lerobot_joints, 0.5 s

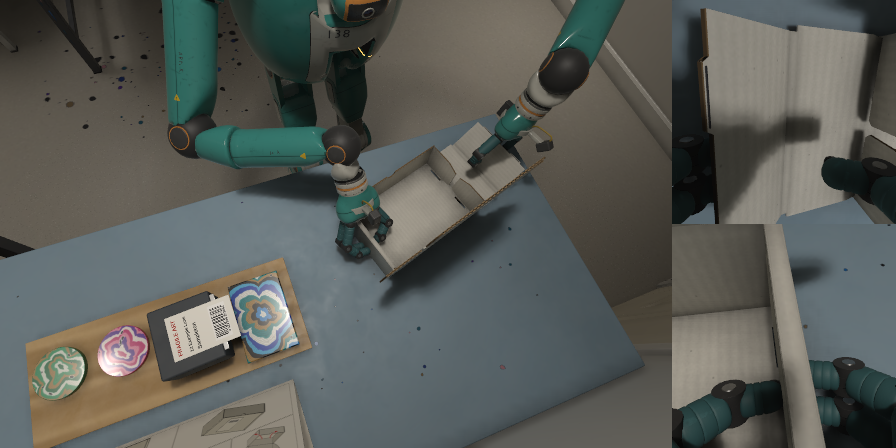R joints 37 35 -36 110 15 -82 138, 532 -164 16, 64 1 -76, 5 -100 3, 5, tips 0 -8 128, 12 13 131, -12 15 131. L joints 78 60 -76 101 -90 65 -27, 471 159 46, 4 -24 -97, 13 -96 24, 44, tips 0 31 129, 12 -30 131, -12 -30 131. Torso joints 480. Base. Camera 671 -354 742, -28 20 -94, 47 88 4
{"right_j1.pos": 36.8, "right_j2.pos": 34.5, "right_j3.pos": -35.6, "right_j4.pos": 110.4, "right_j5.pos": 14.7, "right_j6.pos": -82.1, "right_j7.pos": 137.7, "right_grip.pos": 4, "right_thumb_x.pos": 0.0, "right_thumb_y.pos": -8.4, "right_thumb_z.pos": 127.8, "right_index_x.pos": 11.5, "right_index_y.pos": 13.5, "right_index_z.pos": 131.2, "right_middle_x.pos": -11.5, "right_middle_y.pos": 14.6, "right_middle_z.pos": 130.9, "left_j1.pos": 77.6, "left_j2.pos": 60.1, "left_j3.pos": -76.2, "left_j4.pos": 100.6, "left_j5.pos": -90.0, "left_j6.pos": 64.9, "left_j7.pos": -26.6, "left_grip.pos": 35, "left_thumb_x.pos": 0.0, "left_thumb_y.pos": 30.6, "left_thumb_z.pos": 129.1, "left_index_x.pos": 11.5, "left_index_y.pos": -29.9, "left_index_z.pos": 130.9, "left_middle_x.pos": -11.5, "left_middle_y.pos": -30.1, "left_middle_z.pos": 130.6, "t1.pos": 479.6, "forward.pos": 0.0, "left.pos": 0.0, "turn_left.pos": 0.0}

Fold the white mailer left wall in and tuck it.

{"right_j1.pos": 36.7, "right_j2.pos": 34.5, "right_j3.pos": -35.6, "right_j4.pos": 110.3, "right_j5.pos": 14.8, "right_j6.pos": -81.7, "right_j7.pos": 137.7, "right_grip.pos": 0, "right_thumb_x.pos": 0.0, "right_thumb_y.pos": -4.0, "right_thumb_z.pos": 125.3, "right_index_x.pos": 11.5, "right_index_y.pos": 8.5, "right_index_z.pos": 129.3, "right_middle_x.pos": -11.5, "right_middle_y.pos": 8.7, "right_middle_z.pos": 127.6, "left_j1.pos": 83.5, "left_j2.pos": 54.2, "left_j3.pos": -72.1, "left_j4.pos": 99.0, "left_j5.pos": -84.9, "left_j6.pos": 64.2, "left_j7.pos": -21.8, "left_grip.pos": 34, "left_thumb_x.pos": 0.0, "left_thumb_y.pos": 30.7, "left_thumb_z.pos": 129.1, "left_index_x.pos": 11.5, "left_index_y.pos": -29.6, "left_index_z.pos": 130.0, "left_middle_x.pos": -11.5, "left_middle_y.pos": -29.5, "left_middle_z.pos": 130.7, "t1.pos": 479.5, "forward.pos": 0.0, "left.pos": 0.0, "turn_left.pos": 0.0}
